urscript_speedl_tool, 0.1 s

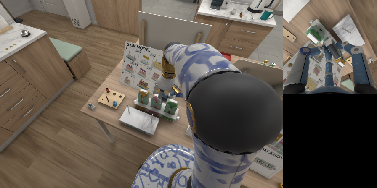R 114 523 356, 0 100 -6, -100 0 9, 17, tips 0 -14 144, 24 13 147, -9 0 142. Base. Camera 732, 0 81 58, 100 0 0

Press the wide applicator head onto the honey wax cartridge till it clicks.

speedl(in_tool([-0.152, 0.189, -0.008, 0.05, 0.06, -0.43]), a=5)
rq_move(251)
set_thumb([0.000, 0.000, 0.000])
set_index([0.000, 0.000, 0.000])
set_middle([0.000, 0.000, 0.000])
set_base([0.000, 0.000, 0.00])
